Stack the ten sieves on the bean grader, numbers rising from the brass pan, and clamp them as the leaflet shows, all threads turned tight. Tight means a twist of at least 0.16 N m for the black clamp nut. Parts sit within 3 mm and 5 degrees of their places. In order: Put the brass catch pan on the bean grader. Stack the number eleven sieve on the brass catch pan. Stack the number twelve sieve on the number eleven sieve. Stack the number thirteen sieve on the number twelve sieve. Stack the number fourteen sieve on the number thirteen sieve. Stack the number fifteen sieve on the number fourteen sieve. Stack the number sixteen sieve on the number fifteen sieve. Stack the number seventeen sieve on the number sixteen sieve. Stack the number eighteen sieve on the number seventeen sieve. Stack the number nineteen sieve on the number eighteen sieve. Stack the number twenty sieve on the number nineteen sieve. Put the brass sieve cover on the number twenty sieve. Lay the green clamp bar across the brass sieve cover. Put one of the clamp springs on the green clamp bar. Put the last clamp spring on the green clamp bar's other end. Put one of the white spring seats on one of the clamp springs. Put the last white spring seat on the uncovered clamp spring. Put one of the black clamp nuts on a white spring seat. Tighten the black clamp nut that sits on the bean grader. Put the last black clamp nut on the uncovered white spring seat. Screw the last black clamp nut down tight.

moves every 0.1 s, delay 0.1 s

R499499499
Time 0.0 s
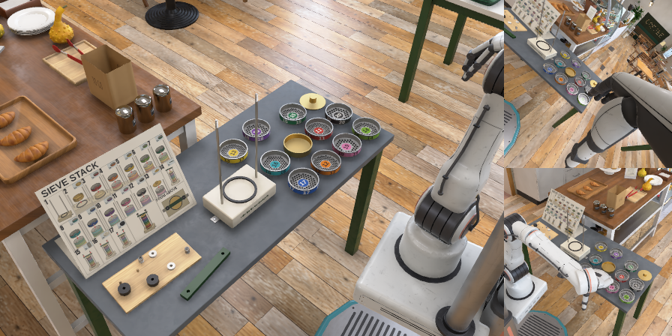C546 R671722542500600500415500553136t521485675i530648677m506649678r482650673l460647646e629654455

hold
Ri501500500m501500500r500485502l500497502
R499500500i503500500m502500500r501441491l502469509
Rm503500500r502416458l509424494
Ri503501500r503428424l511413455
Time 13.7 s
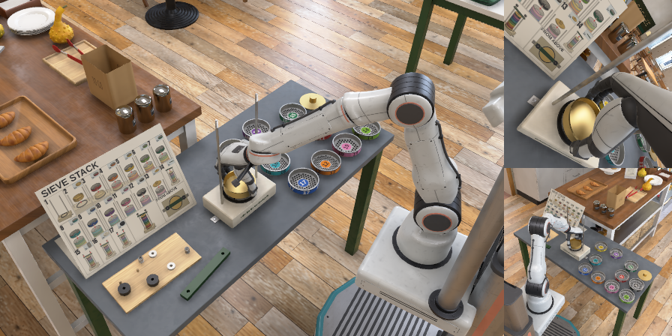C546 R487809525512598513427500568099t522505677i534625678m509626678r486561579l469559572e589685477

R502506500
R501504501
hold
R501499500
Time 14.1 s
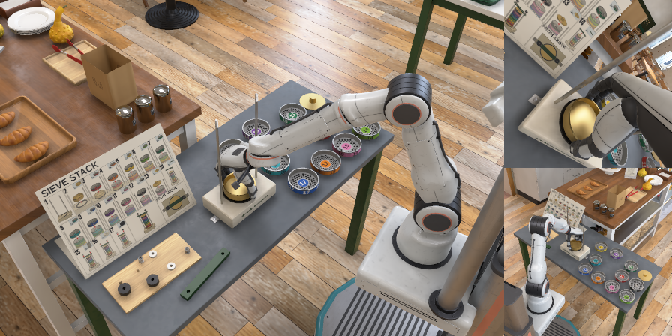C546 R487812526512598513427500568099t521506677i534625678m509626678r486561579l469559572e588686477

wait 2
R501499500500499500500t500508500i500496500m500496500
Rt499500500i500499500m500499500
Rt500499500i500501500m500501500
R502497500t500499500i500502500m500502500
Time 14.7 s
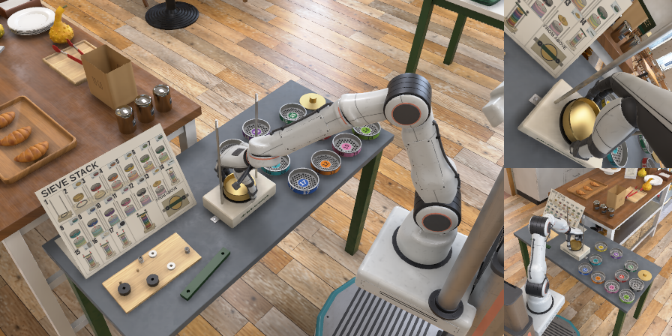C546 R487812526512598513426500567100t521505676i534625678m509626678r486561579l469559572e588686477

R502490499t500499500i500503500m500503500
R503482497500501500500t500498500i500503500m500503500
R508477491500502500500t500492500i500509500m500508500r500500504l501498504
R513476485500503500500i500509500m500508500r500498505
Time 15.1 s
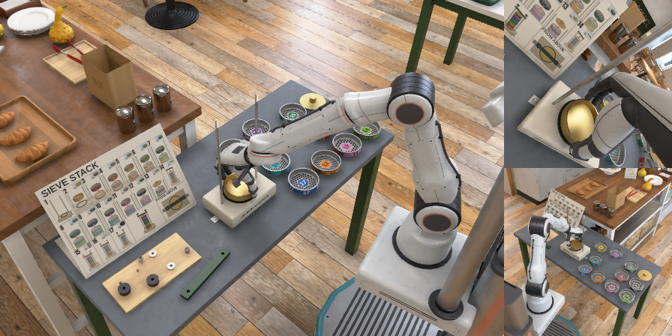C546 R487808525512598513427500568105t521503676i534629678m509629678r486561579l469559572e590685476

R517479481500503500500t500495500r500497510l501497508
R520483479500504500500i500502500l500499505
R527487479499505499500r500500505l500500505
R532489481499506499500r500500503l501500502
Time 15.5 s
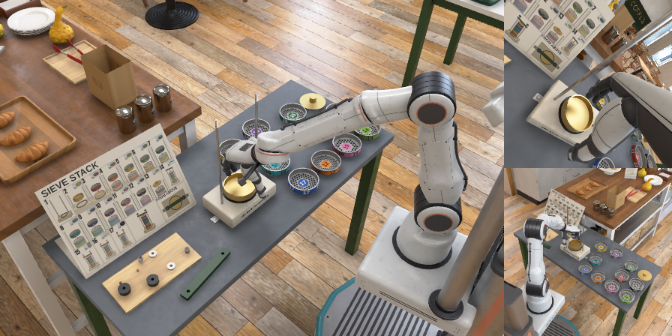C546 R494799518512598513430499572120t521495676i534637678m509637678r486557588l469556580e600681472

R537494488499507499500r500500503l501500502
R540499498500508499500r500500503l501500502
R541504509499509499500r500500503l500500502
R539506518499509499500
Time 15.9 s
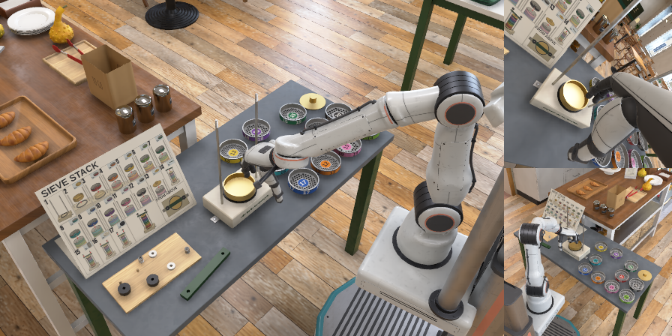C546 R509797513513599512438499578121t521495676i534637678m509637678r486558592l470556583e613679469

R536507527500509499500l500499501
R531507533500508499500
R527506541500509499500
R525505548500509499500
